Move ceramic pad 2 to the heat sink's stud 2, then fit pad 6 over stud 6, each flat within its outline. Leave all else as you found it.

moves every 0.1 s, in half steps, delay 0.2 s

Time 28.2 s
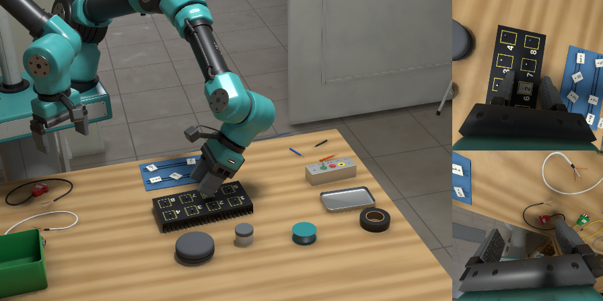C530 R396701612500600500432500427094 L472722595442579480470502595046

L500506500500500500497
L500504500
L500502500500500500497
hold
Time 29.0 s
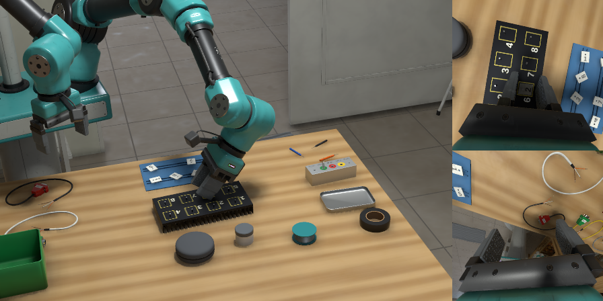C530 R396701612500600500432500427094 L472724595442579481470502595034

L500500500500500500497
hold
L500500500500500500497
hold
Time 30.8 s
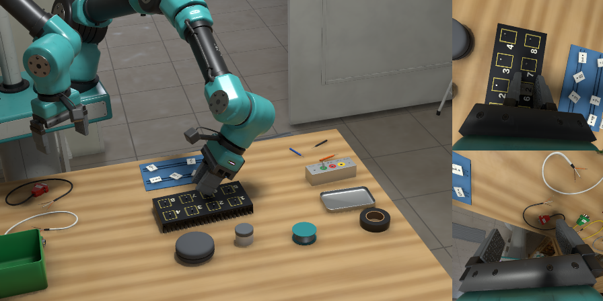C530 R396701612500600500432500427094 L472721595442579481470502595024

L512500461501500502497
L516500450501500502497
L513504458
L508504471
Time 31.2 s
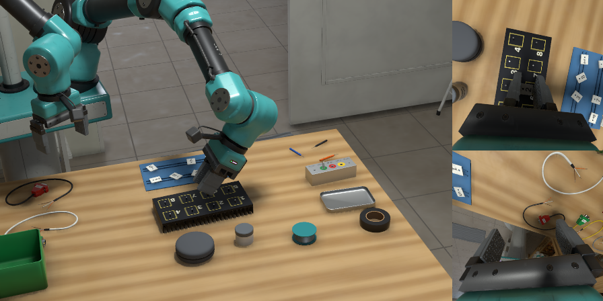C530 R396701612500600500432500427094 L474720589442579481470501595024

L505504487
L500504496
L500502500
hold
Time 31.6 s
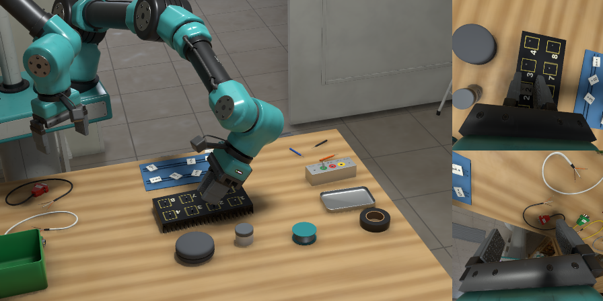C530 R396701612500600500432500427094 L475720584441579481470501595024

hold
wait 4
L500502500
L500506500
L501506502
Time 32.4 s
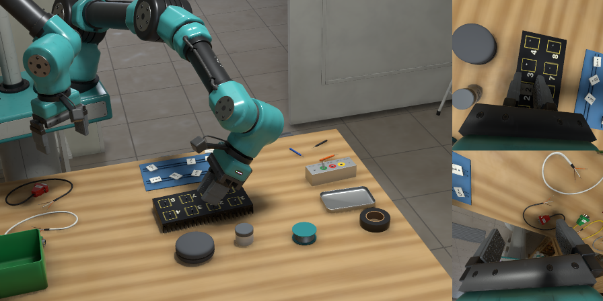C530 R396701612500600500432500427094 L475721584442579481470501595024

L501504502
L500504500
hold
L500506500
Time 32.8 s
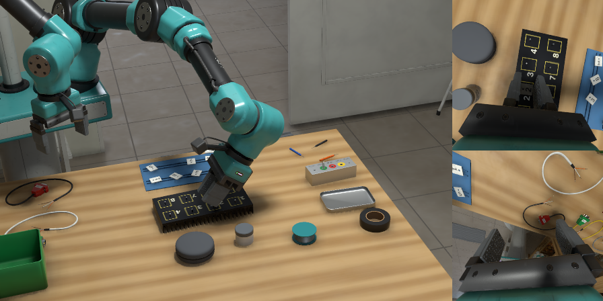C530 R396701612500600500432500427094 L475722584441579481470501595024

L500508500
L500508500
L500508500
L500506500
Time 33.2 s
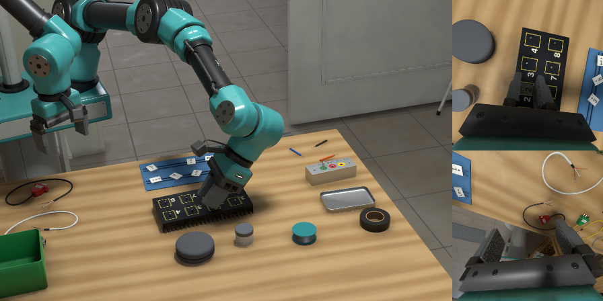C530 R396701612500600500432500427094 L475723584441579481470501595024

hold
L500500500
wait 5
L500500500500500500510
L500500500500500500508
hold
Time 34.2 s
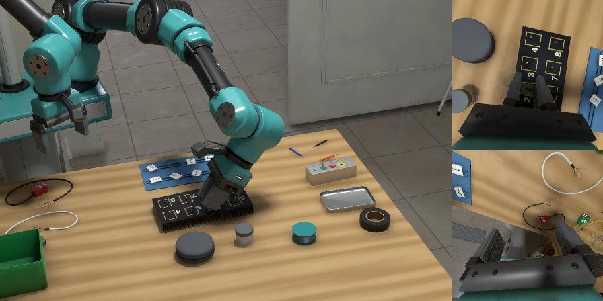C530 R396701612500600500432500427094 L475724584441579481470501595024

hold
L500496500
L500486500
L499480503499502498500
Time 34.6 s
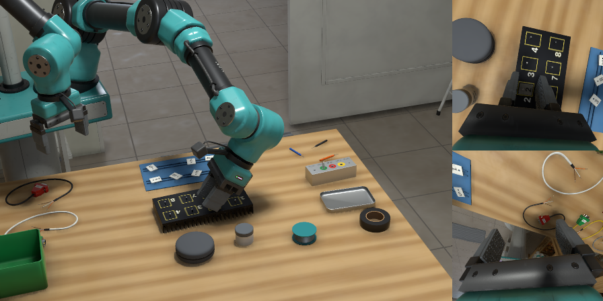C530 R396701612500600500432500427094 L475724584441579481470501595032

L501484511500508496503
L502488526500516491505
L504484545498528483500
L504484563498540479500
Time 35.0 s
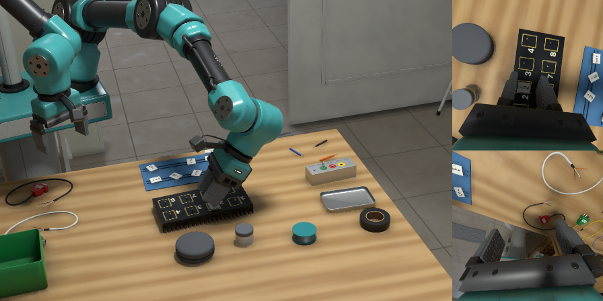C530 R396701612500600500432500427094 L475720587443581484476502597037

L503490579500550478500
L502496590502558477505
L501498593503562479500
L500500591505564482500
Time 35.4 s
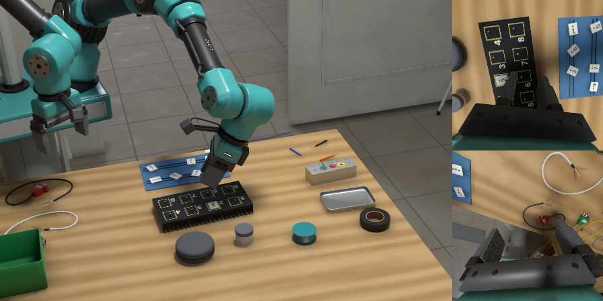C530 R396701612500600500432500427094 L476718603455589502513504599042

L501502589505564487500
L501500589505566488505
L500498587507564492500
L501498584508564494503
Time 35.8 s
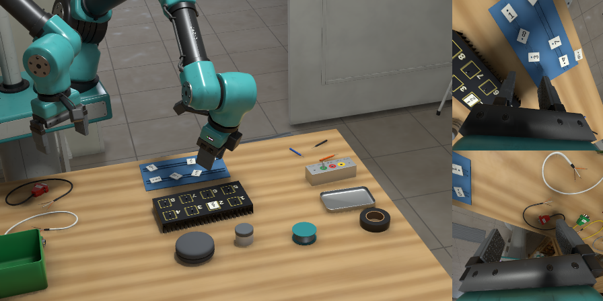C530 R396701612500600500432500427094 L476718623472593523558497582047

L503500583508564498500
L500502582509566500500
L498510579511564504500
L495518572512558505500
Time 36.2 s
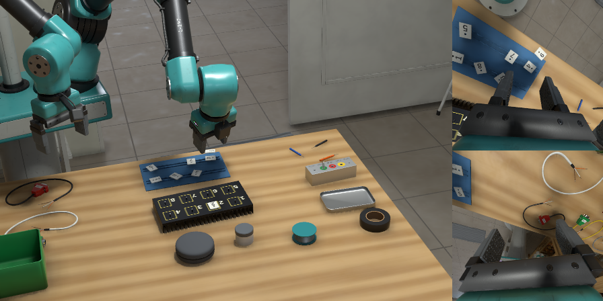C530 R396701612500600500432500427094 L477718641489592537589492544050

L494526561512548507500
L496524546512538507500
L497520530510526506500
L497512517504514505500
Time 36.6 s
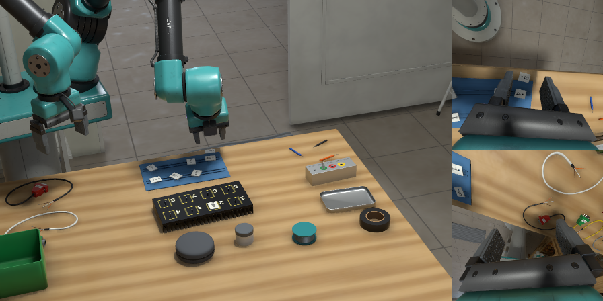C530 R396701612500600500432500427094 L476723654501588547600495507050

L497506508
L498502501
L499502498
hold
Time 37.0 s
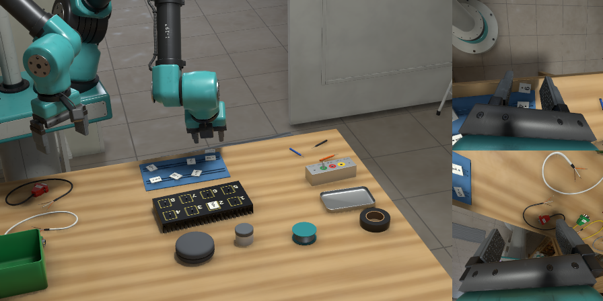C530 R396701612500600500432500427094 L475725657502587549600497501050

hold
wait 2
L503514496496500502497
L504526494495502503497
L503524496496502502497
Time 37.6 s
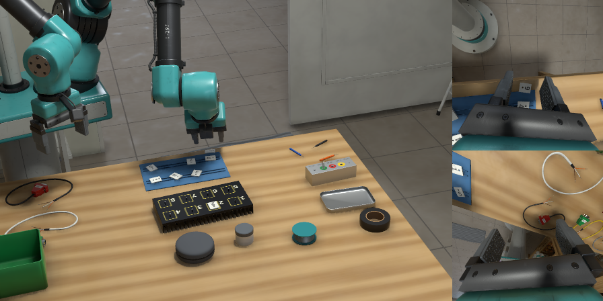C530 R396701612500600500432500427094 L475725656502587549600497501049

L500518500
L501512502500500500497
L500508500
L500504500500500500497
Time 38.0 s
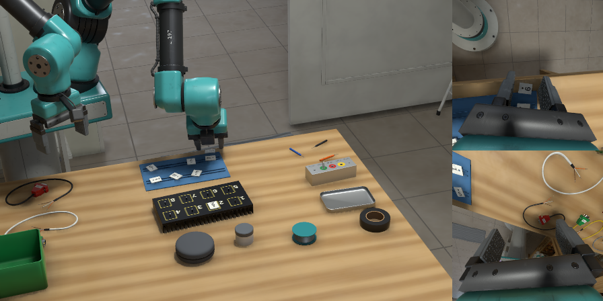C530 R396701612500600500432500427094 L475730656502588547600498500041

hold
L500500500499500498497
hold
L500500500500500500497
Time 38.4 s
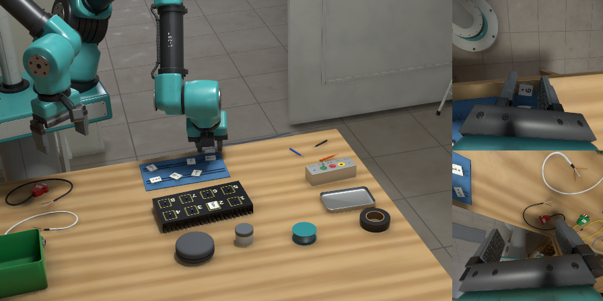C530 R396701612500600500432500427094 L475731656502588547600498500035

hold
L500500500500500500497
hold
L500500500500500500497
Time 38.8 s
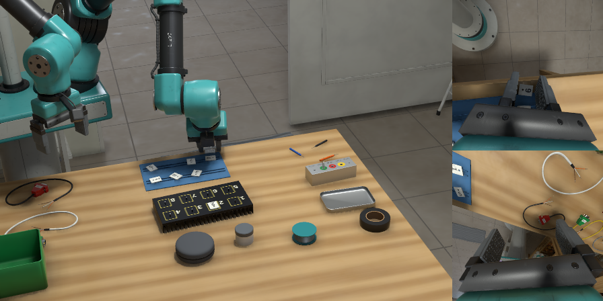C530 R396701612500600500432500427094 L475731656502588547600497500029

hold
L500500500500500500497
hold
L500500500500500500497
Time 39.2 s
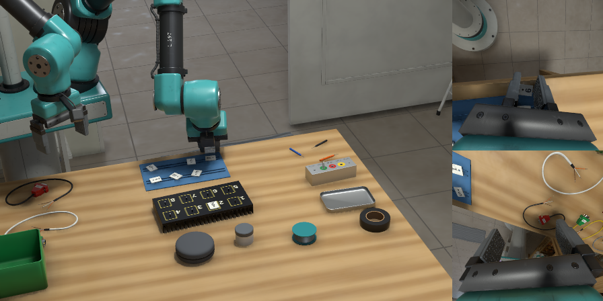C530 R396701612500600500432500427094 L475731656502588547600497500024

hold
L500500500500500500497
L500500500500500500497
L500500500500500500497
L500500500500500500497
L500500500500500500497
L502498499500500500497
L500492500500500500497
L500486500498498501497
L501482493497494499497
L502478486496486497497
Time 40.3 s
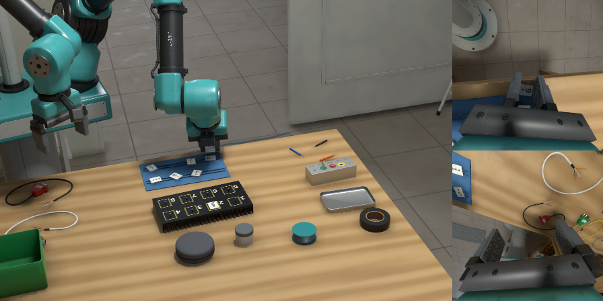C530 R396701612500600500432500427094 L475730656502589546600497500024

L501466475491474495497
L501456462488462493497
L501460446488448493497
L497474439488440497497
